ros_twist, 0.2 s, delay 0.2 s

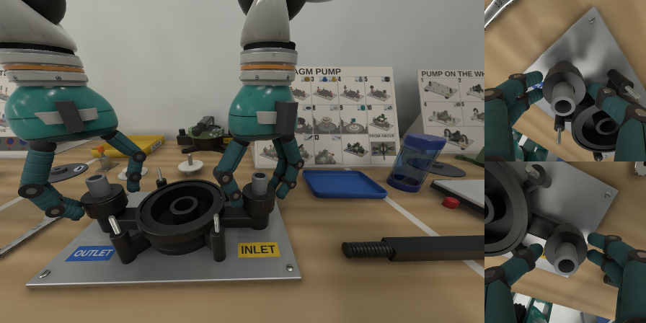R 402 -25 68, 1 1 -100, 46 -89 -1, 53, tips 0 -36 146, 12 34 146, -12 34 146. L 398 206 67, 0 -1 -100, 74 -67 1, 54, tips 0 36 146, 12 -35 147, -12 -34 146. Base. Head 0 25. Camera 200 0 213, 91 0 -42, 0 -100 0

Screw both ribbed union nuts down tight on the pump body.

right_twist: {linear: {x: -0.001, y: -0.003, z: 0.000}, angular: {x: -0.02, y: -0.04, z: 2.17}}
right_gripper: {position: 0.054}
right_thumb: {thumb_x: 0.000, thumb_y: 0.000, thumb_z: 0.000}
right_index: {index_x: 0.000, index_y: 0.000, index_z: 0.000}
right_middle: {middle_x: 0.000, middle_y: 0.000, middle_z: 0.000}
left_twist: {linear: {x: 0.002, y: 0.000, z: 0.000}, angular: {x: 0.00, y: 0.03, z: 2.09}}
left_gripper: {position: 0.054}
left_thumb: {thumb_x: 0.000, thumb_y: 0.000, thumb_z: 0.000}
left_index: {index_x: 0.000, index_y: 0.000, index_z: 0.000}
left_middle: {middle_x: 0.000, middle_y: 0.000, middle_z: 0.000}
cmd_vel: {linear: {x: 0.000, y: 0.000}, angular: {z: 0.00}}
head: {pan: 0.00, tilt: 0.00}
